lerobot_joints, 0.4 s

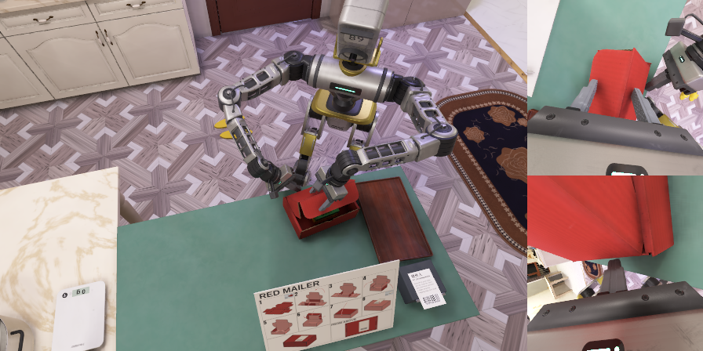R joints 88 39 -103 87 -45 59 -7, 451 -66 851, -22 67 -71, 50 -55 -67, 0. L joints 109 23 -102 83 -74 68 11, 528 26 967, 21 -28 -94, -74 -67 4, 62. Torso joints 329. Base. Camera 1049 57 1960, -47 -21 -86, -35 93 -3
{"right_j1.pos": 88.1, "right_j2.pos": 39.5, "right_j3.pos": -102.9, "right_j4.pos": 86.5, "right_j5.pos": -45.2, "right_j6.pos": 59.4, "right_j7.pos": -6.8, "right_grip.pos": 0, "left_j1.pos": 108.6, "left_j2.pos": 22.7, "left_j3.pos": -102.1, "left_j4.pos": 83.2, "left_j5.pos": -74.3, "left_j6.pos": 67.6, "left_j7.pos": 11.4, "left_grip.pos": 56, "t1.pos": 329.4, "forward.pos": 0.0, "left.pos": 0.0, "turn_left.pos": 0.0}

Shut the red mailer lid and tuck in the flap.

{"right_j1.pos": 88.0, "right_j2.pos": 39.5, "right_j3.pos": -102.9, "right_j4.pos": 86.5, "right_j5.pos": -45.2, "right_j6.pos": 59.4, "right_j7.pos": -6.8, "right_grip.pos": 0, "left_j1.pos": 98.8, "left_j2.pos": 24.5, "left_j3.pos": -98.9, "left_j4.pos": 75.7, "left_j5.pos": -66.8, "left_j6.pos": 66.5, "left_j7.pos": 2.0, "left_grip.pos": 53, "t1.pos": 329.3, "forward.pos": 0.0, "left.pos": 0.0, "turn_left.pos": 0.0}
